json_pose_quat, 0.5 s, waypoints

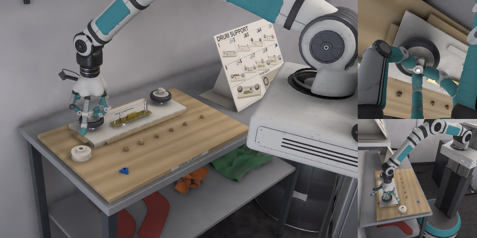R 727 -72 77, 4 -4 -100, -76 -64 -1, 18, tips 0 -16 132, 105 -34 135, 11 14 133, -10 13 133, -107 -35 134. Base. Camera 43 900 748, 32 -81 -50, -91 -40 7
{"arm": {"position": [0.727, -0.072, 0.077], "rotation": [0.010, 0.906, -0.422, 0.028], "gripper": 0.018, "thumb": [0.000, -0.016, 0.132], "index": [0.105, -0.034, 0.135], "middle": [0.011, 0.014, 0.133], "ring": [-0.010, 0.013, 0.133], "little": [-0.107, -0.035, 0.134]}, "base": [0.000, 0.000, 0.000]}

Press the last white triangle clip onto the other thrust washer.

{"arm": {"position": [0.727, -0.072, 0.079], "gripper": 0.028, "thumb": [0.000, -0.022, 0.132], "index": [0.107, -0.035, 0.134], "middle": [0.015, 0.020, 0.133], "ring": [-0.014, 0.018, 0.133], "little": [-0.104, -0.034, 0.136]}}
